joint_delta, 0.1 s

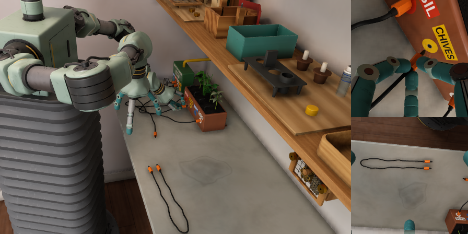R joints 107 35 -96 124 -109 103 146, 386 -122 1150, 0 0 -100, 0 100 0, 142, tips 0 -82 147, 71 41 147, -71 41 147. L joints 45 65 -91 103 19 -66 -55, 493 456 850, 66 30 -69, 63 28 72, 9, tips 0 19 146, 9 -2 144, -10 -2 144. Torso joints 489. Base. Camera 582 -1016 1765, -6 83 -56, 99 12 7

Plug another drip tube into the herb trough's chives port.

L500499500501501497500491i488501494m512501494 B500500500
